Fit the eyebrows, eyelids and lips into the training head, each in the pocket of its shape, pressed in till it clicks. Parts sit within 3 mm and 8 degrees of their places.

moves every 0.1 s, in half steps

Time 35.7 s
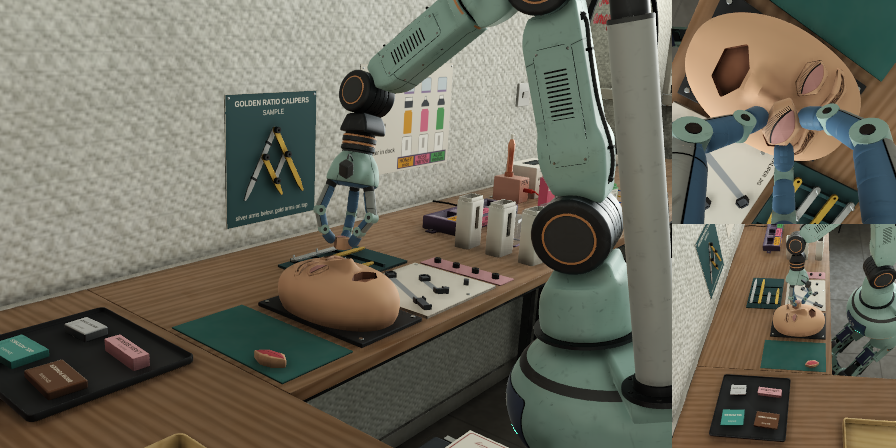C515 R507585548486597478425504566028t500477646i519511646m481511646e575478518

R509528535501504502500
R504520514
hold
hold
hold
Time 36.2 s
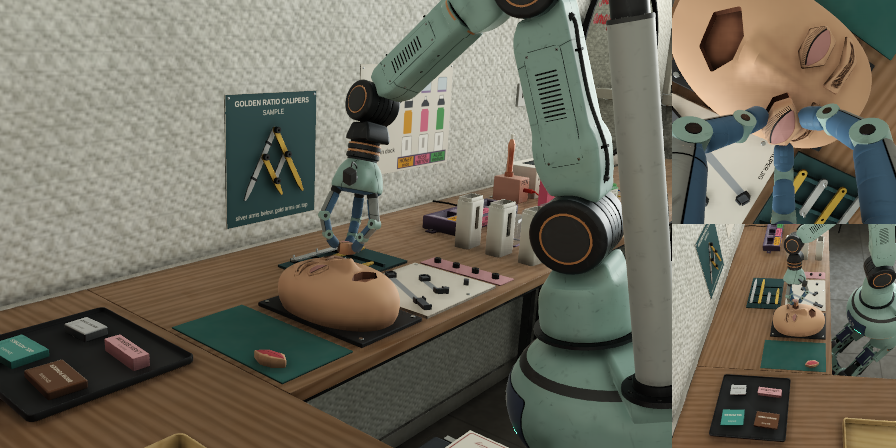C515 R508589552485597479426503568028t500477646i519511646m481511646e572478520

R501506497
R501510497t500505498i494496497m506496498
R500514500
R500514500
R500514500
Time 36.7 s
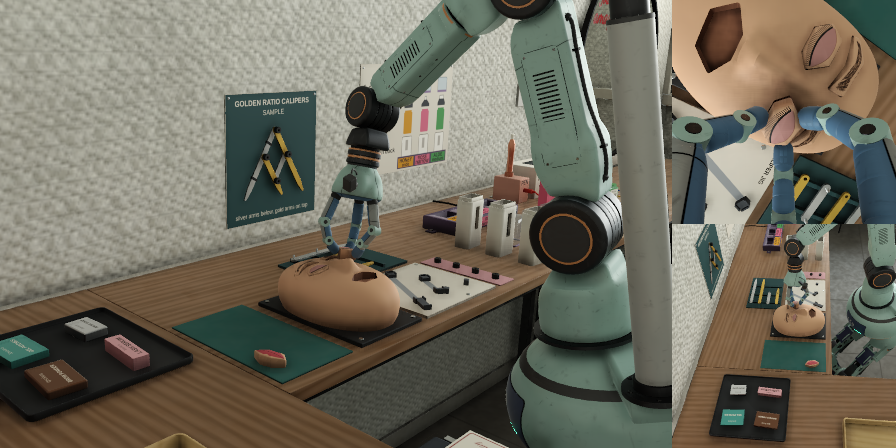C515 R508592552485597479426503568028t500477646i519510646m481511646e571479521

R500512500499500503500
R500510500
R500508500500500500500
hold
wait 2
Rt500503499i497498499m503499499
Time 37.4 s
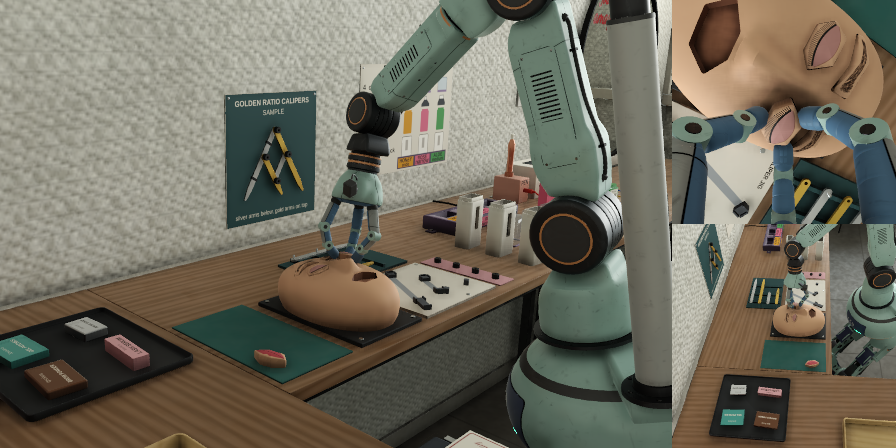C515 R508594552484596479426503568028t500477646i519510646m481510646e570479522

Rt500499500i499500500m501500500
Rt500498500i502501500m498501500
Rt500496500i504502500m496502500
hold
Rt500498500
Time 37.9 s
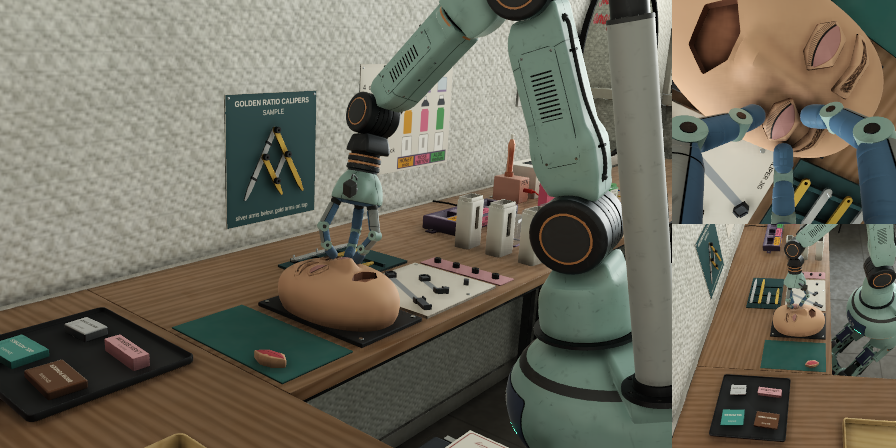C515 R508594552484596479426503568036t500473646i522512646m478512646e570479522

Rt500499500i503502500m497502500
Rt500499500
Rt500498501m498502501
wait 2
R502488499502500499500t500505500i497498501m504498500
R501478497503500498500m505498500
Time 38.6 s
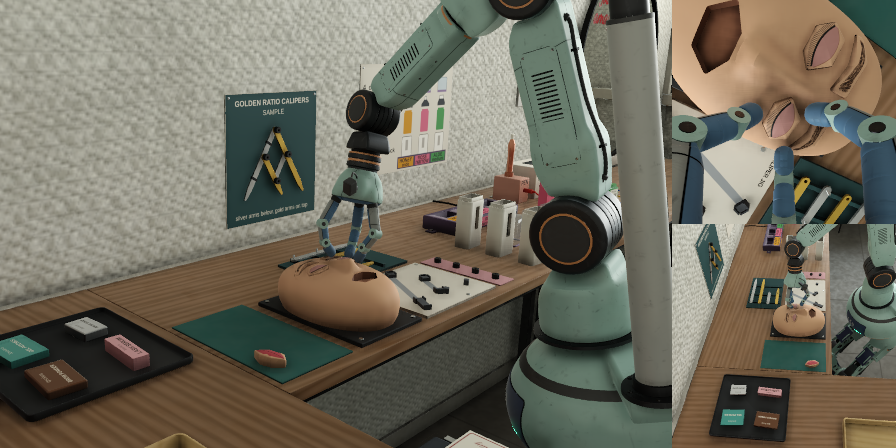C515 R508592552485597480426503568039t500473647i524513647m476514647e571479521

R501480497507500496500t500505500i496498500m505497500
R499492498509500492500t500505500i495498500m505497500
R498496497511500491500t500505500i495497500m505497500
R498498497512500492500t500505500i495498500m505497500
R499500498512500492500t500505500i495497500m505497500
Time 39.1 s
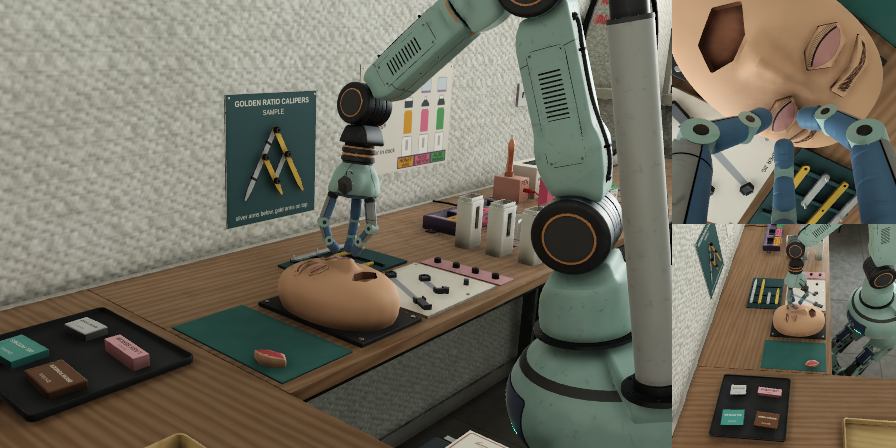C515 R508590551491599489426501568023t500481647i517510647m483510647e573478519

R499500498511500491500t500505500i495497500m505497500
R498502497511500491500t500505500i495497500m505497500
R499504496512500492500t500505500i495497500m505497500
R499504498510500493500t500505500i495497500m505497500
R499506498508500495500t500505500i495497500m505497500
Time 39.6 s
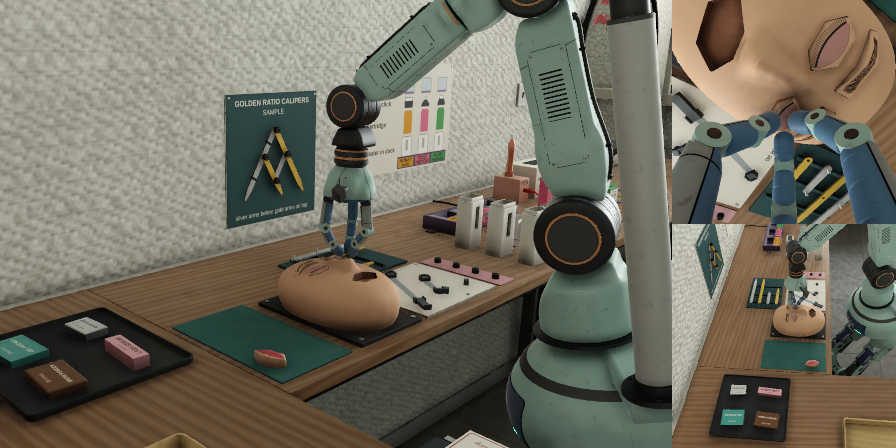C515 R508591551499600498426500568007t500489647i510506647m490506647e572478519

R500512500t500505500i495497500m505497500
R500516500t500505500i495497500m505497500
R502520499i497499500m503498499
R502528499t500506496i494497496m509495494
R500534500t500506496
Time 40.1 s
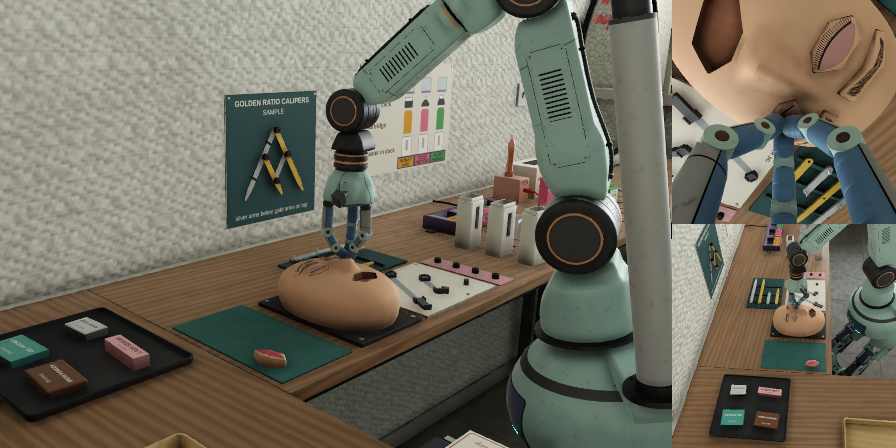C515 R508593551499600500426500568000t500492646i505504645m493504647e571479520

R498536501
R498536501
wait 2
R498512501
R497490495501498497500m508495496
R485466469502480499500t500498500i501500500m501500498
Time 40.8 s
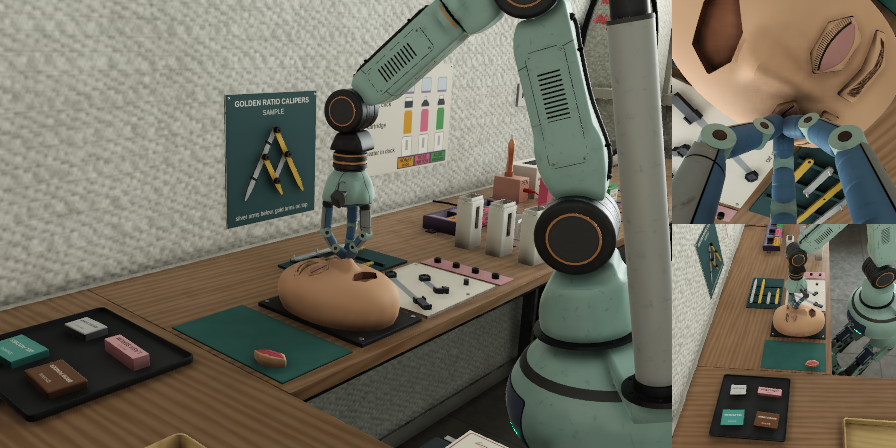C515 R508592550500600499426501567000t500492646i506503645m493503646e571479519

R474450438501458502500t500486501i512507501m489507500
R464470416499438503500t500478500i520511501m481511500
R457500406499422503500t500480500i519511501m481511501
R456518404499416503500
R459524405499414503500t500496500
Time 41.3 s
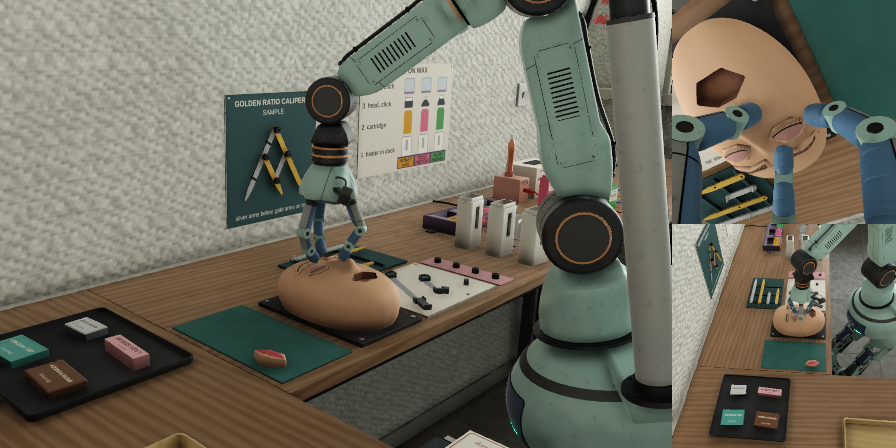C515 R498588529499600500401499513042t500470646i525514646m475514646e571478517

R458528408499416503500
R458534408498416504500
R458538408498416504500
R458540408498416504500
R460540414497426502500
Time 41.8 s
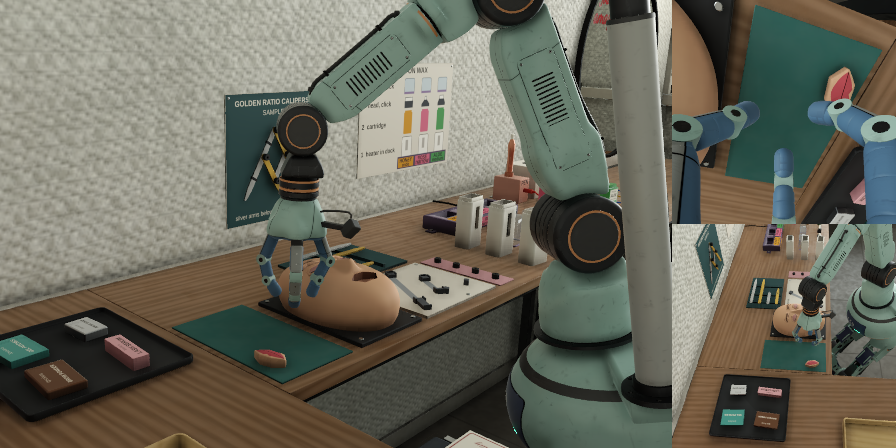C515 R486597503497600498422497438046t500469646i527515646m473515647e558483514

R466540422497436502500
R473534441497456502500
R481526460497476502500
R491514479498490501500
hold
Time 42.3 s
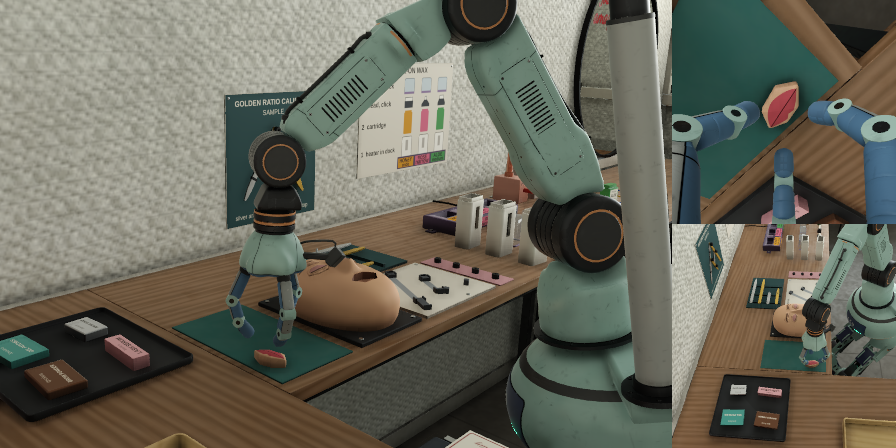C515 R480605489497600496449495414046t500469646i527515646m473515647e548489509

hold
hold
hold
R498514501
R498528501
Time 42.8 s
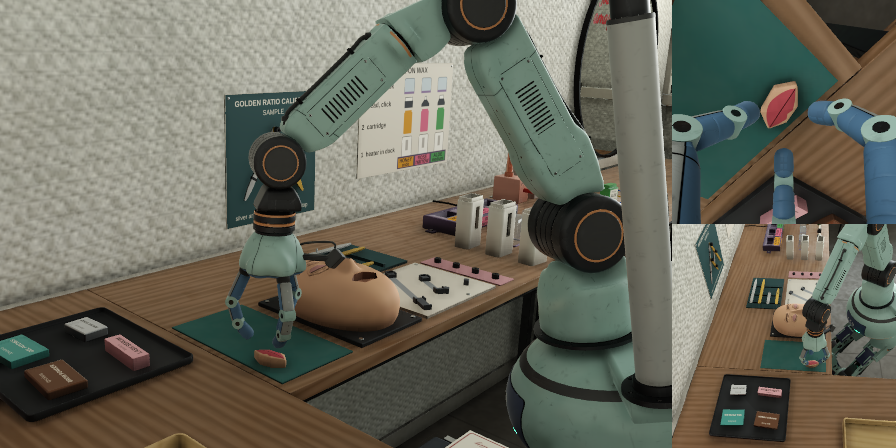C515 R479606489497600495449495414046t500469646i527515646m473515647e547489509

R498536501500502500500
R500536500
R500528500
R500518500
hold
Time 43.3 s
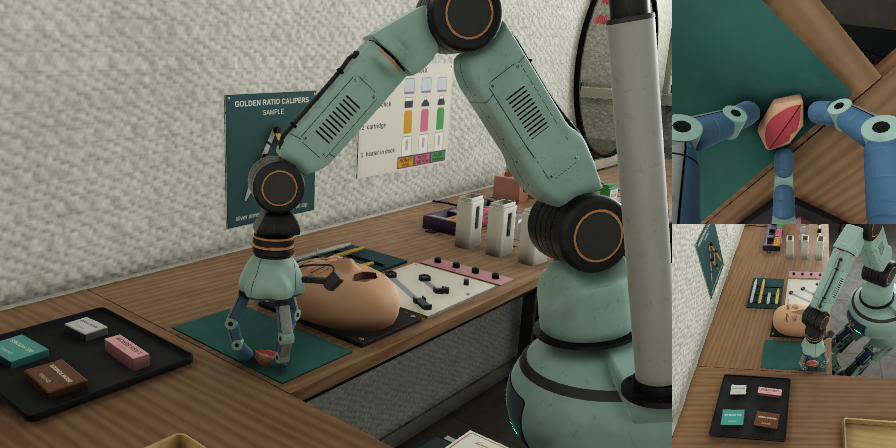C515 R479614489497600495448495415046t500469646i527515646m473515647e543492508

hold
Rt500505500i495497500m505497500
Rt500511500i490494500m510494500
Rt500509500i493496500m508496500
Rt500503499i495497498m505497498
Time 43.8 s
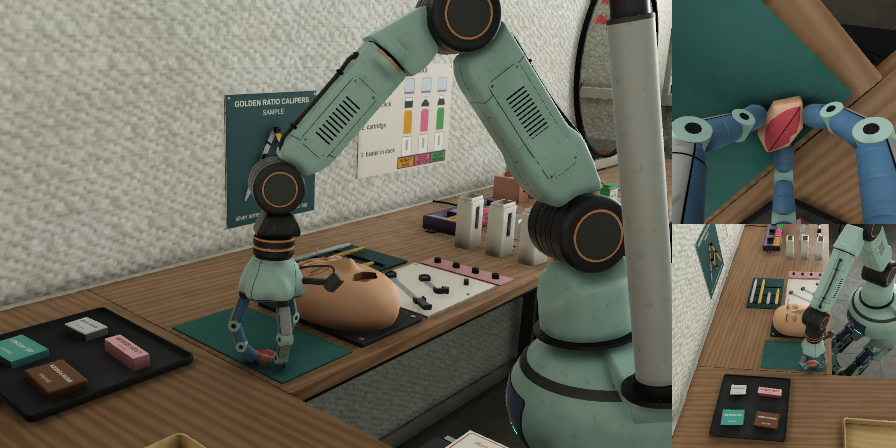C515 R479614489497600495448495415033t500476647i521512647m479512647e543492508

Rt500505497i492495496m508495496
hold
Rt500507498m508496497
hold
hold
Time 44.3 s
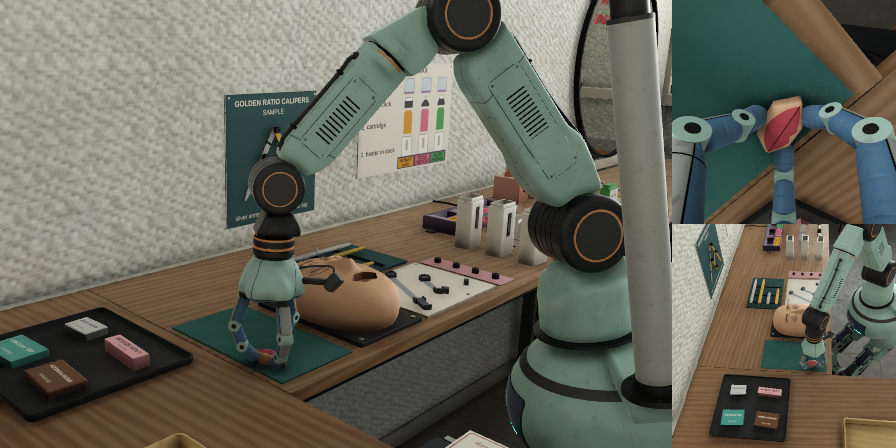C515 R479614489497600495448495415031t500476646i521512646m480512646e543492508

R504478507m507495497
R514454517500506500500
R536434541497530499500
R553426563496558501500
R562438572497576502500
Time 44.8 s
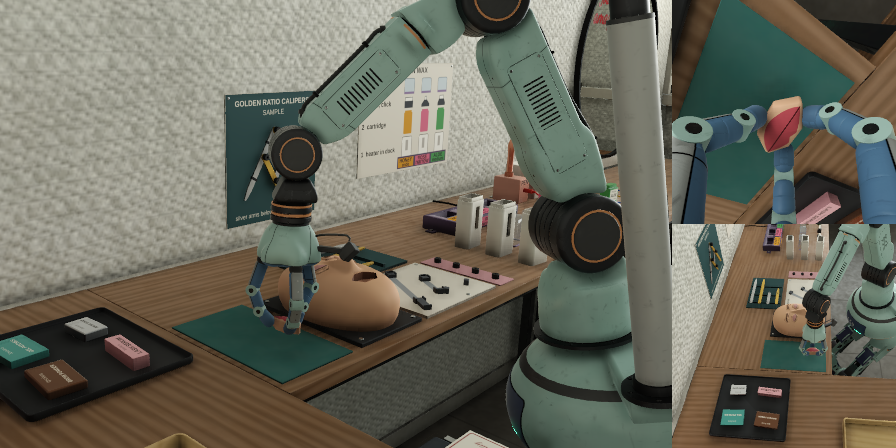C515 R485603495496600495435493424031t500476646i520512646m480512646e556484513

R562450572498590501500
R559460571498596501500
R558468570499596503500
R557474568501596504500
R556480566501594504500
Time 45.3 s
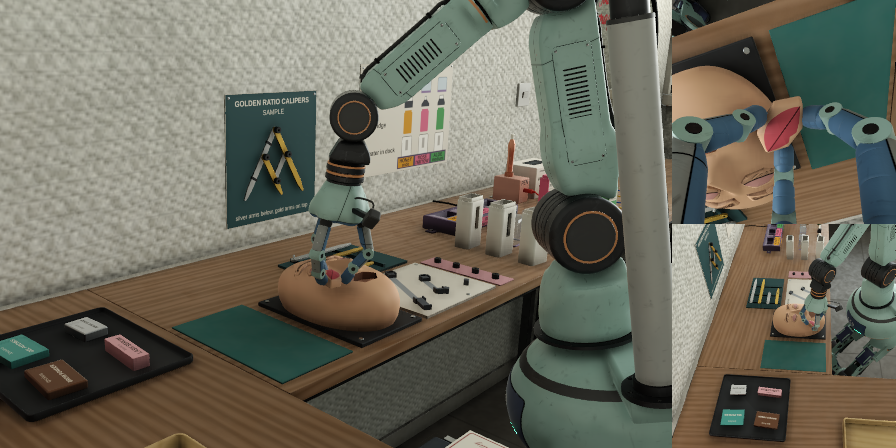C515 R503590517488599500401488508031t500476646i520512646m480512646e580476516

R553486563501590502500
R550490558503580501500
R541500547503560501500
R528508535503536501500
R515508519503518501500
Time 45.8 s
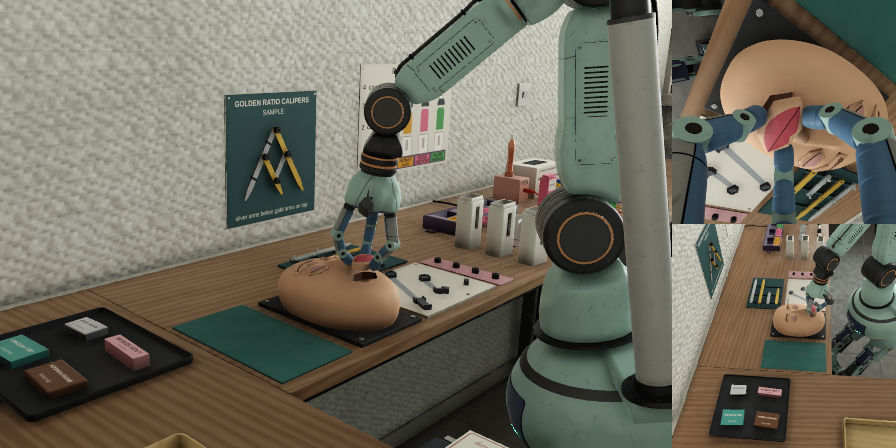C515 R515589531489599508426486566031t500476646i520512646m480512646e591475514

hold
Rt500507497i493494497m506495497
hold
R498502501
R498506501498498497500
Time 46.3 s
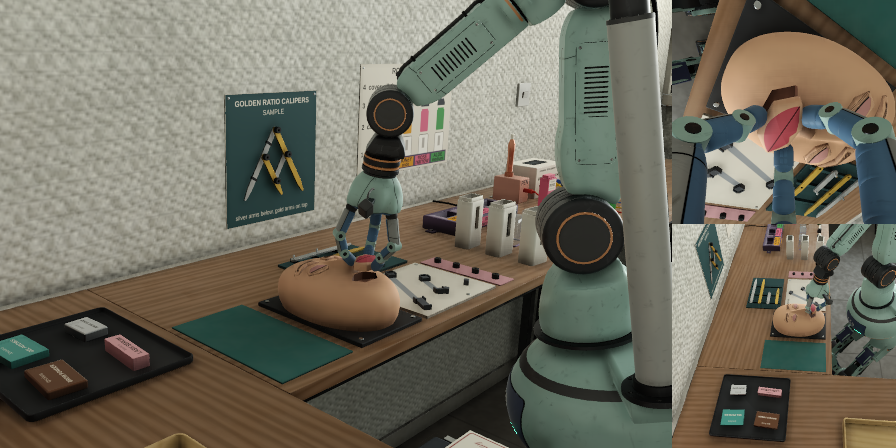C515 R515590531489599509427485567031t500476646i521511646m480511646e591475514

R497508499
R497512499497498499500
R500514500
R501512502
R500510500
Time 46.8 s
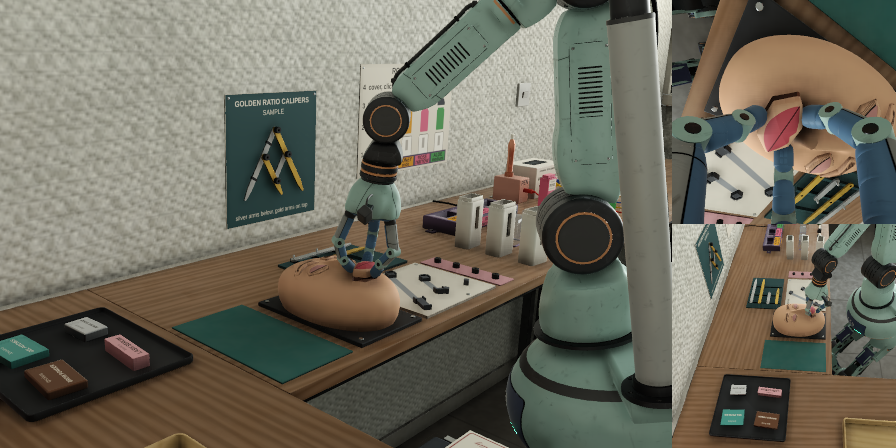C515 R515593532490599507426487566031t500476646i521511646m480511646e588475515

R500510500
R500508500
hold
hold
Rt500506498i495496498m504496498
Rt500502499i498499499m502499499
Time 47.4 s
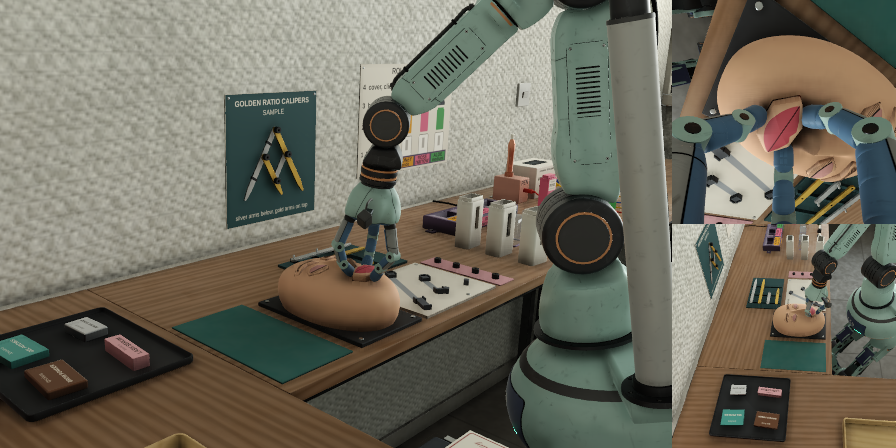C515 R515594531490599508426487566032t500476646i521511646m480511646e587475515

Rt500499500i501501500m499501500
Rt500497500i503502500m497502500
Rt500495500i504502500m495503500
Rm496502500
hold
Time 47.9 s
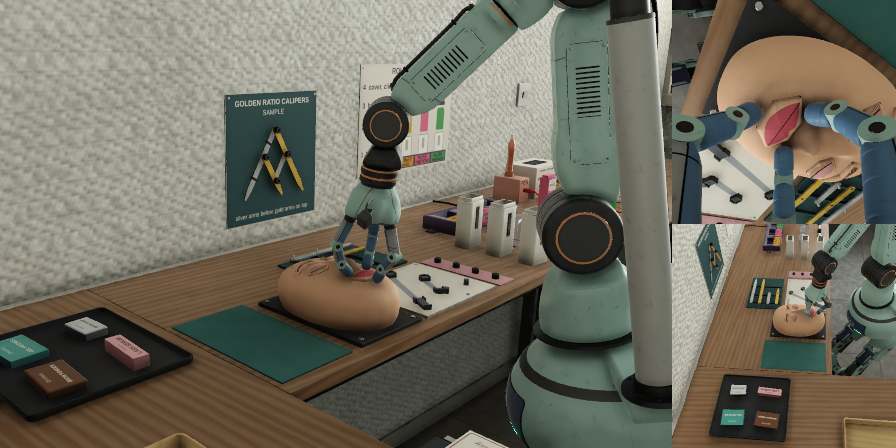C515 R515594531490599507426487566042t500470646i525514646m475514646e587475515

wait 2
Ri501501500m499501501
hold
Ri501501500m498501501
hold
R500500500t500505500i496498500m503498500
R500494500
R500486500m504498500
R500484500499500498500t500505500i496498500m504498500
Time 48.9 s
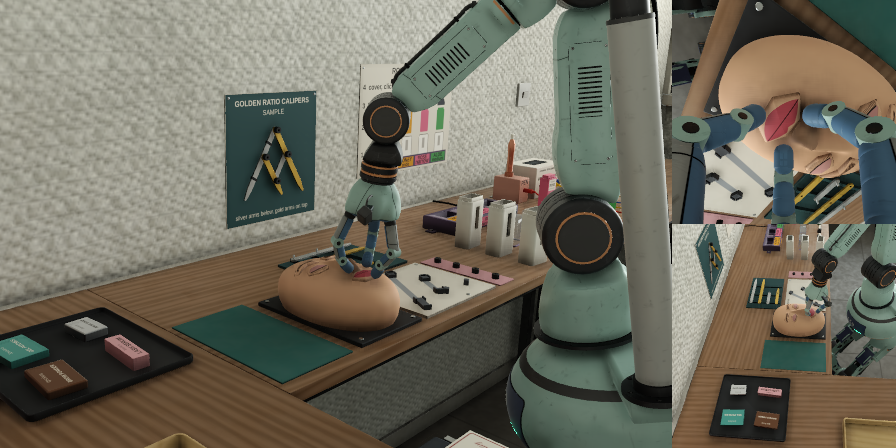C515 R515592531490599507426488566035t500475646i522513646m478513646e588475515

R500488500498500497500t500505500i496498500m504498500
R500492500497500495500m504498500
R500494500496500493500t500505500i496498500m504498500
R500496500496500493500t500505500i496498500m504498500
R500500500496500493500i496498500m504498500
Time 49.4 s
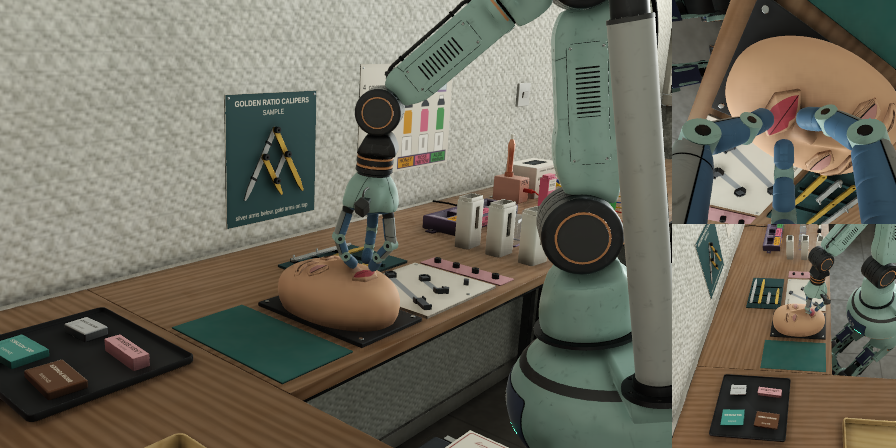C515 R515590531495600504426494567022t500483646i517510646m483510646e587475515

R500502500494500494500t500505500i496498500m504498500
R500504500494500494500t500505500i496498500m504498500
R500506500496500493500t500505500i496498500m504498500
R500508500t500505500i496497500m504498500
R500512500499500498500t500505500i496497500m504498500
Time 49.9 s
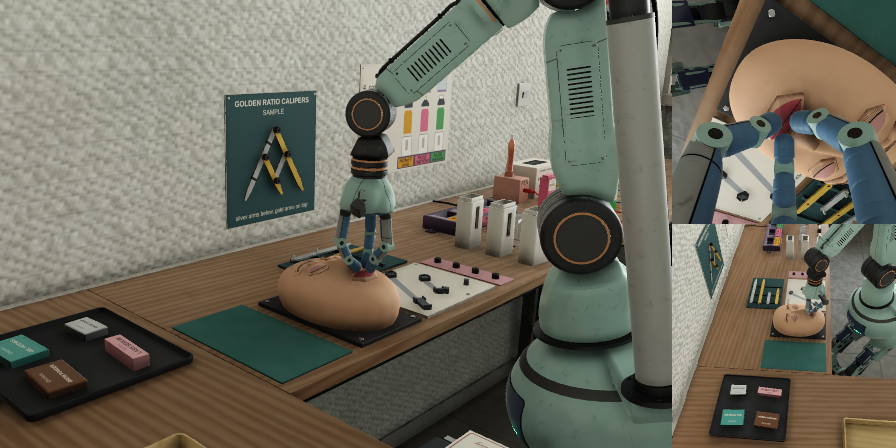C515 R515592531500600500426500567009t500490647i512507647m489507647e583476515

R502516499t500505500i496497500m504497500
R500518500t500505500i496498500m504497500
R502528499t500504500i495498500
R503534498m505499500
R504536495i495499500m505499500
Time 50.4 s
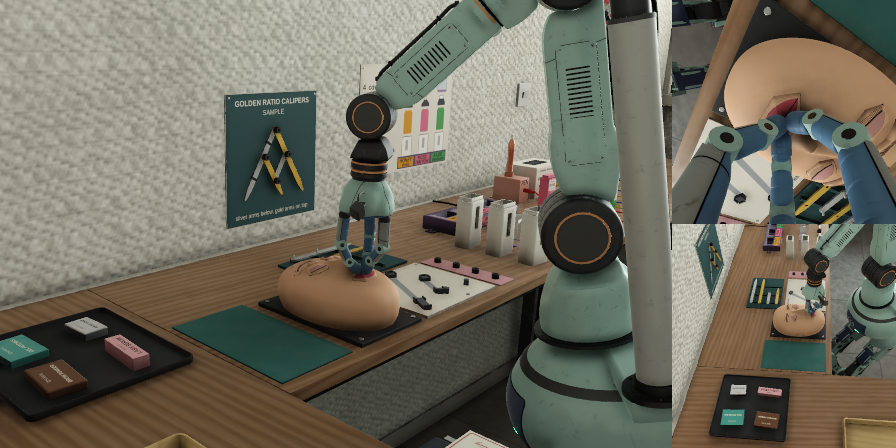C515 R515593532498600501426498567003t500494647i510504646m489504646e582476516

hold
hold
R507514496
R507488496t500491499i502503500m499504500
R503460498t500479499i514509499m487510499
R502430499497502502500t500471499i525514499m476515499
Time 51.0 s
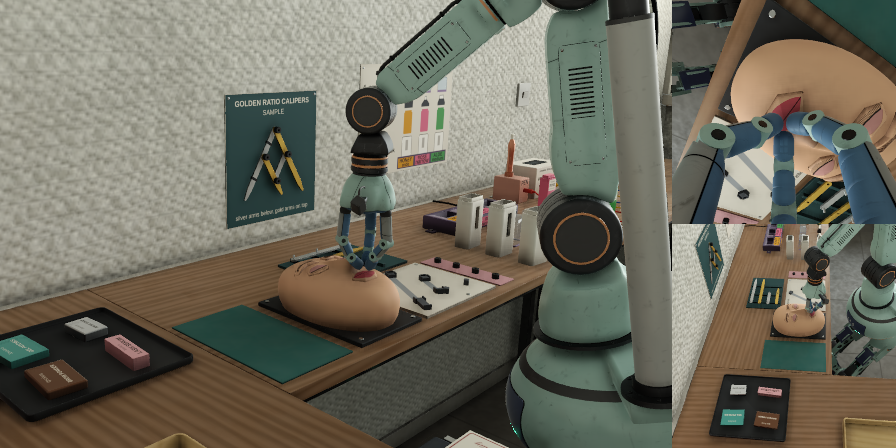C515 R515589531500600500426500567012t500486647i512507646m488507646e585476515

R504406502484514513500t500476500i522512500m479512500
R505392504471526529500i513507500
R507396503460538545500i505503500
R507410503456544557500
R506424501461544561500
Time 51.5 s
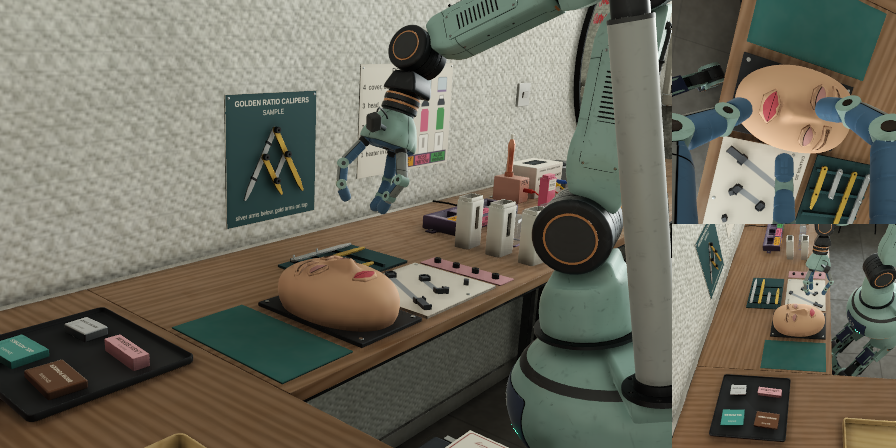C515 R516562531465591478446500584059t500462647i533519647m467519646e606477499

R503434501469540559500
R503446501479530545500
R501460502488520529500
R500478500494510516500
R500494500
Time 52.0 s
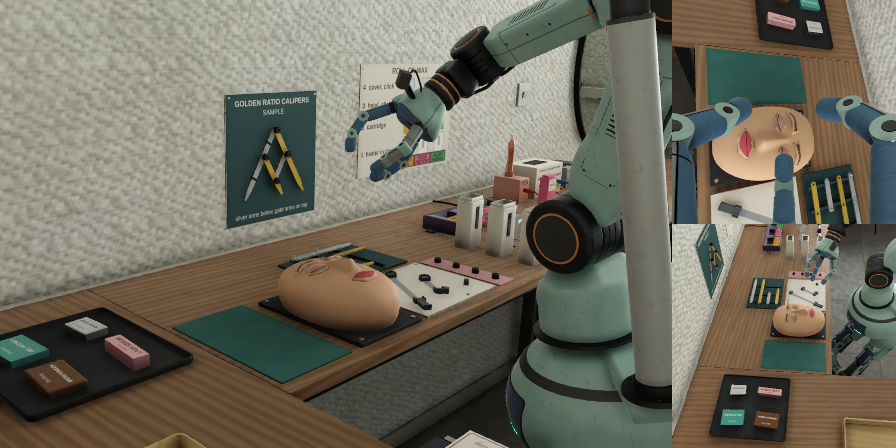C515 R515549531429567477469500595060t500462647i533519647m467519646e610483478

hold
hold
hold
hold
hold
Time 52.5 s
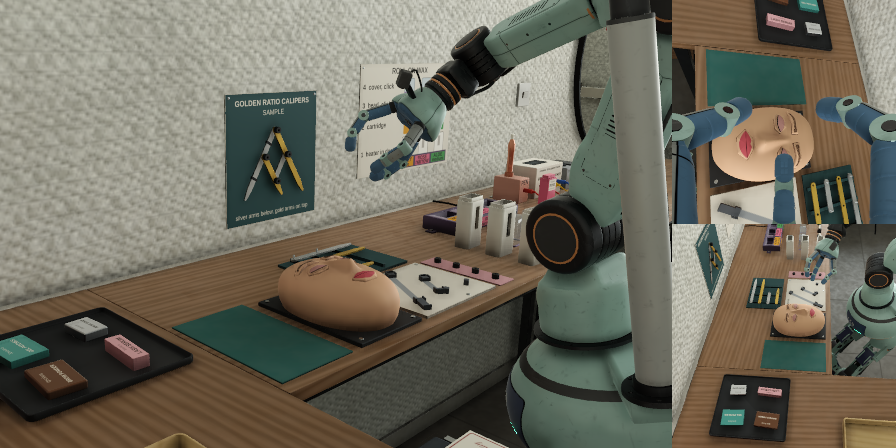C515 R515549531429567477469500595060t500462647i533519647m467519646e610483479

hold
hold
hold
hold
hold
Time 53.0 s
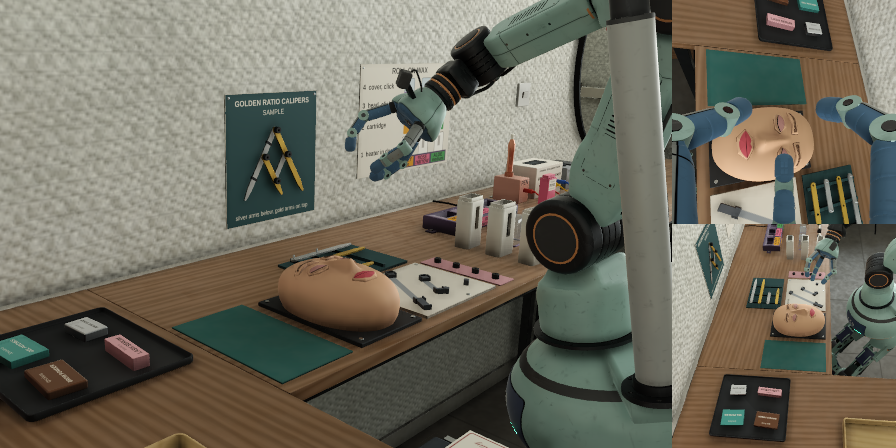C515 R515549531430567477469500595060t500462647i533519647m467519646e610483479

done
